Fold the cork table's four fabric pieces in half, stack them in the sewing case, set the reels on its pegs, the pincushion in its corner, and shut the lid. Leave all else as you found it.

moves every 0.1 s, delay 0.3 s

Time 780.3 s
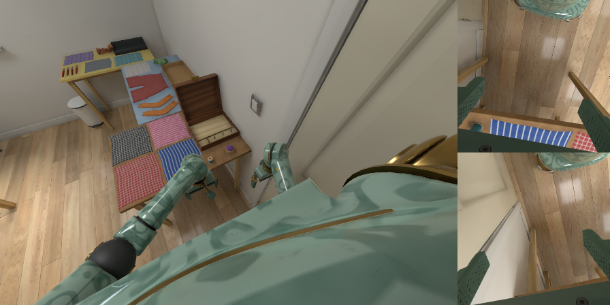C555 R538663326499600500410499456110e551614254 L469665311500600499411499455110e434602249

hold
R498499500500496500500 L499499499500501500500
R495498499500490499500 L497498499500503500500
R492497499500486499500 L495497498500504500500
R490496499500483500496 L494496498500505500496
R488496499500481500500e512500507 L493496497500506500500
R487496499500480500500 L492495497500506500500
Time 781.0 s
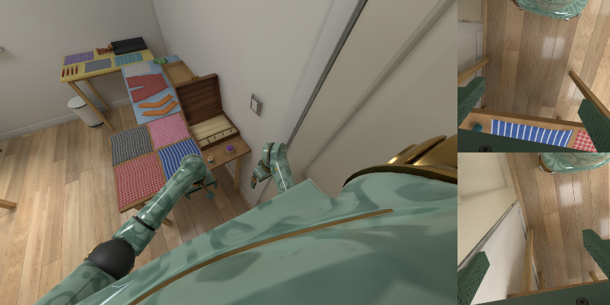C555 R536662325500600500417500444110e553614255 L468664311499600500409499458110e433602249

R487495499500478500500 L492495497500506500500
R486495499499476500496 L492495498500507500496
R484495499499474501500e514499514 L491494497500508500500
R483494500500473501497e514499515 L490494497500508500497
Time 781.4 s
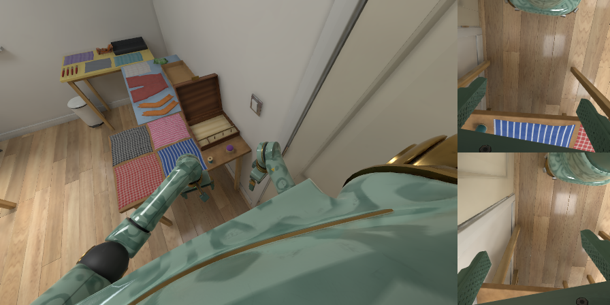C555 R531661325500600501434501425106e556614257 L465662310500600500406499465106e431602248

R483494499500471500500e512498516 L490494497500509500500
R482494499500470500500e510498518 L489494496500509500500
R481493499500469501500e509497520 L488493496500509500500
R481493498499468501495e508497521 L488493496500509500495
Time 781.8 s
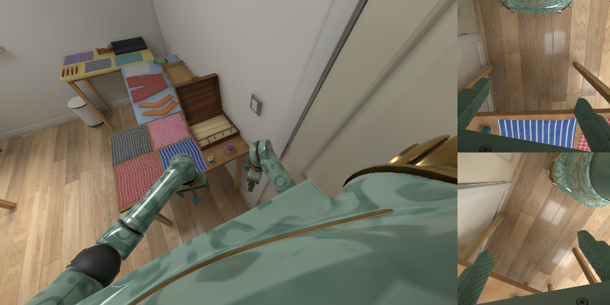C555 R524658325500600500470500405099e562613262 L461660309500600500403500477099e427602246

R480493498499467500500e505496523 L488493496500510500500
R479493499500466500497e499497519 L488493496500510500497
R479493499500465501500e495498517 L488493496500510500500
R478493498499465501497e495498518 L487493496499510501497
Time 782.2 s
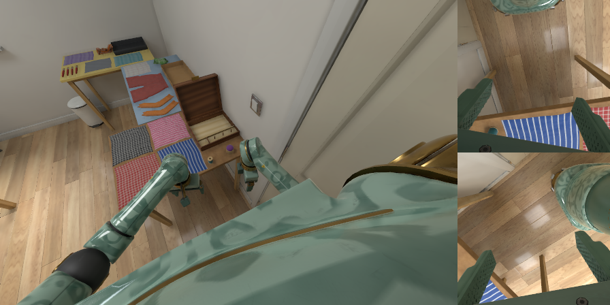C555 R515655324501600500524500403094e566612274 L456657307500600500400500493094e420601244

R478493498500464500500e492497517 L487492496500511501500
R478492499500464500497e489498514 L488492496500511500497
R478492498500463501500e488498514 L487492496500511500500
R478492498500463501497e488497515 L487492495500511500497
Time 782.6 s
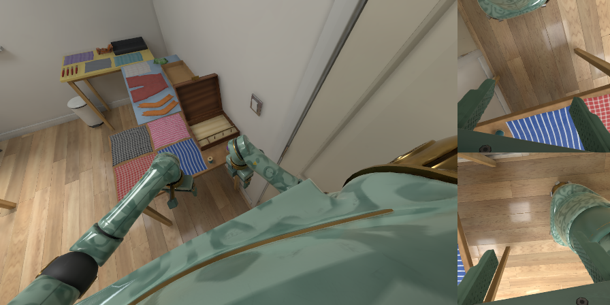C555 R507653323500600500566500425088e564611280 L451654305499600500400499507088e416600243

R478493498499463500500e485497513 L487492495500511500500
R477492498499463500500e484496513 L487492496500511500500
R477492498500463501500e484496512 L486493496499511500500
R478492498500463501495e484497511 L487493495499511500495
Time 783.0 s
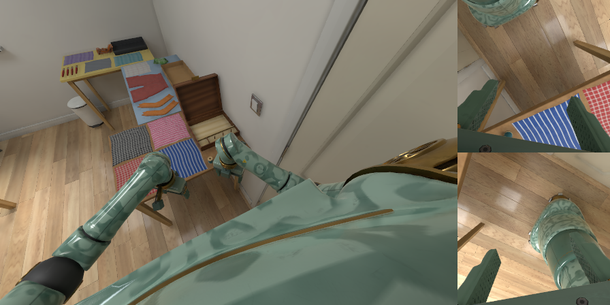C555 R497649323500600500596500471082e560610287 L445650304500600500403500524082e410599241

R478493498500463500500e483497510 L488492495500511500500
R478493499500463500497e483495510 L487492496500510500497
R479492499500464500500e484494510 L487492496500510500500
R479492498500465501497e483495508 L488493496500510500497
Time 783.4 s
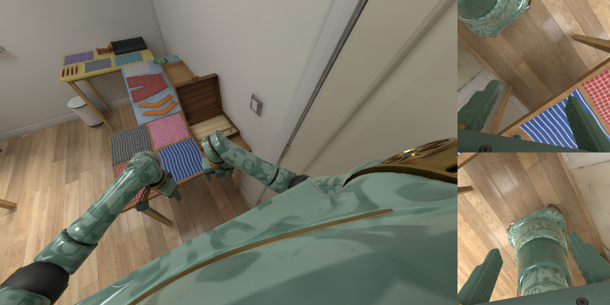C555 R486646322500600500594500534077e550608293 L439646301500600500409500542077e404596238

R480493498500466501500e482496505 L488493496500510500500
R480493498500467500500e482496505 L488493496500510500500
R481493498500467500500e482495506 L489493496500510500500
R481494498500468500496e483495504 L489493496500509501496
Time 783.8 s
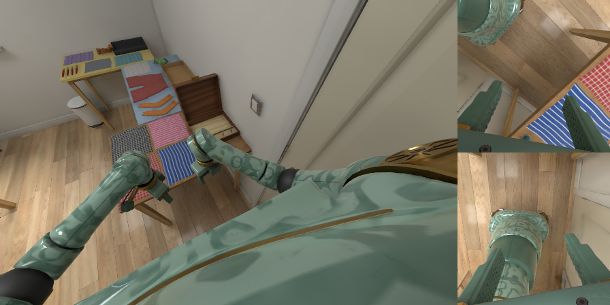C555 R478643321500600500568500574071e545606296 L434644300500600500416500554071e400595237

R482494499500469500500e483495501 L490493496500509500500
R483494499500471501500e483495500 L490494496500509500500
R484494498499473501500e485495502 L490494497500508500500
R485494498500474500496e485495502 L491494497500507500496
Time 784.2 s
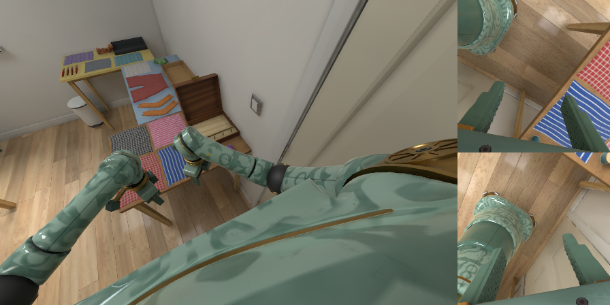C555 R469641320501600500524500597067e537604299 L429641298500600500424500566067e396593235

R485495499500475500500e486495501 L492495497500507500500
R487495499500477500500e487496499 L492495497500507500500
R488495499500479500500e488496500 L493495498500506500500
R489496499500481500500e490496500 L494496498500505500500
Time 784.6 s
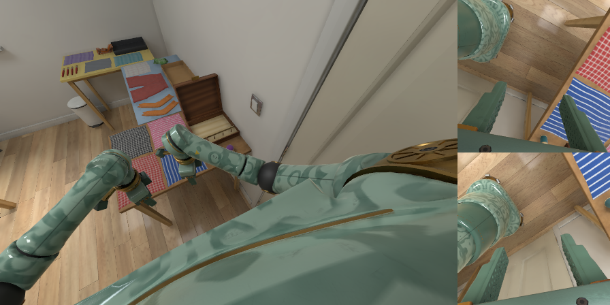C555 R461638320500600500479500598063e529601299 L424638297500600500434500575063e392590232

R490497499500483501500e490497499 L494497498500505501500
R491497499500485501497e491498497 L495497498500505500497
R494497499500490500500e493499497 L497497498500503500500
hold
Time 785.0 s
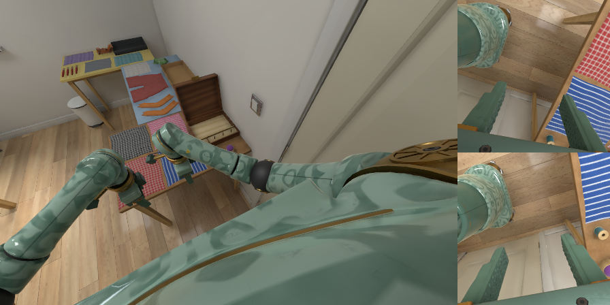C555 R457636320501600500454500589063e525599299 L421636296500600500440500580063e391589231

hold
hold
L500500500
R500500499
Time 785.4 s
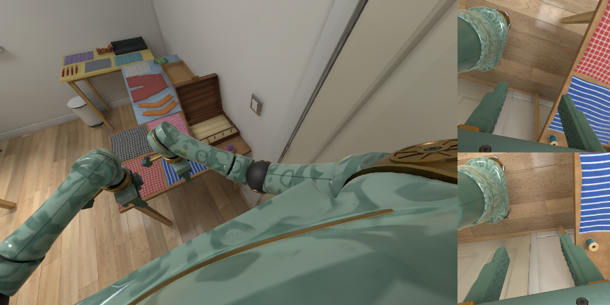C555 R455635320500600500443500582060e522599299 L420636296500600500443500582060e390589231

hold
hold
hold
hold
B503500499
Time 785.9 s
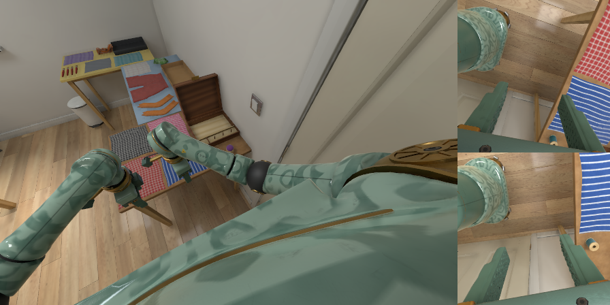C555 R455636319500600500443500582060e522599298 L420636296500600500443500582060e390589231

B506500498
B508500498
B511500497
B514500496
B516500495
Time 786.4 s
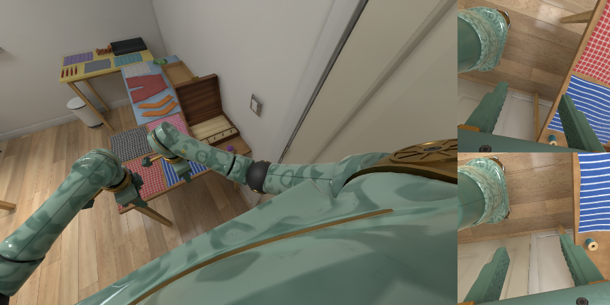C555 R455635320500600500443500582060e522599298 L420636296500600500443500582060e390589230

B518500495
B520500494
B522500493
B524500493
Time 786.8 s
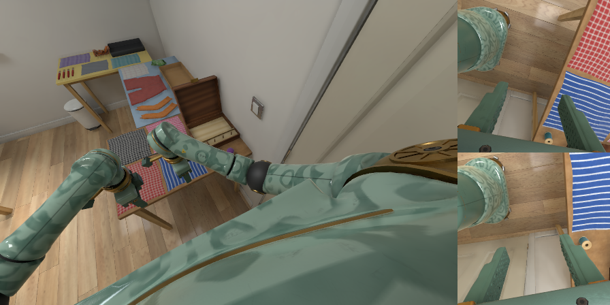C555 R455636319500600500443500582060e522599298 L420636296500600500443500582060e390589230

B526500493
B527499492
B528499492
B529500492
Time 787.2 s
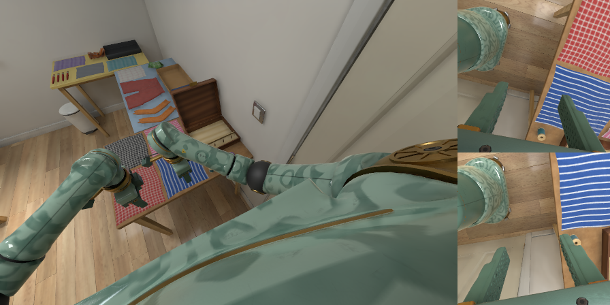C555 R455636319500600500443500582060e522599299 L420636296500600500443500582060e390589231

B530500491
B530500491
B530500491
B530500491
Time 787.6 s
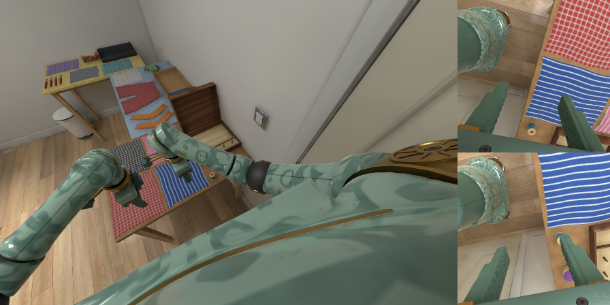C555 R455636319500600500443500582060e522599299 L420636296500600500443500582060e390589231

B530500491
B530500492
B529499492
B528499492
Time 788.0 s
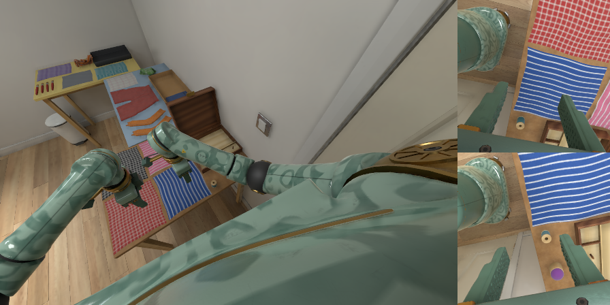C555 R455636319500600500443500582060e522599298 L420636296500600500443500582060e390589230

B526500492
B525500493
B523500494
B521500494
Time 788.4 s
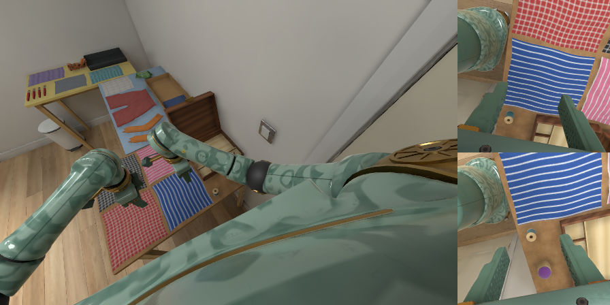C555 R455636319500600500443500582060e522599298 L420636296500600500443500582060e390589230

B519500494
B517500495
B514500496
B512500497
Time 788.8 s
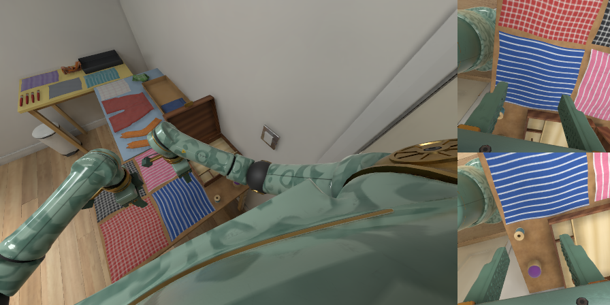C555 R455636319500600500443500582060e522599298 L420636296500600500443500582060e390589230

B509500497
B506500498
B504500499
hold
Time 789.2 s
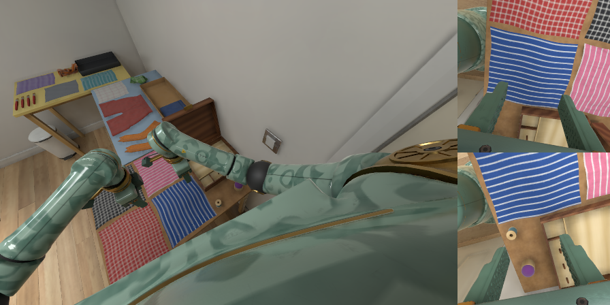C555 R455636319500600500443500582060e522599298 L420636296500600500443500582060e390589230

hold
hold
R500501499 L500501499
R500505500e499507498 L500505500e494499502
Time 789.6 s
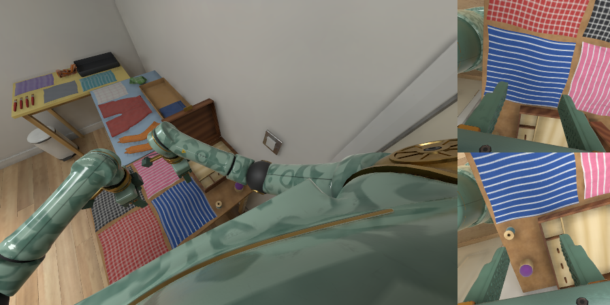C555 R455636319500600500443500582060e522599298 L420636296500600500443500582060e390589230

R500511500e499513497 L501511500e491501504
R500516500e499518498 L500516500e491506504
R500519500e499521498 L500519500e493511503
R501524500e499524496 L501523499e494515502
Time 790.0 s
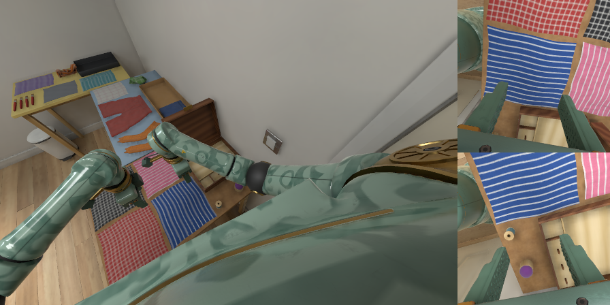C555 R455636319500600500444500583060e521598298 L420636296500600500443499582060e389587231

R501526500e499524495 L500525500e496516502
R500523500e499522497 L500523500e496516502
R500520499e499521499 L500520500e496516502
R500519499e499522499 L500520500e496516502
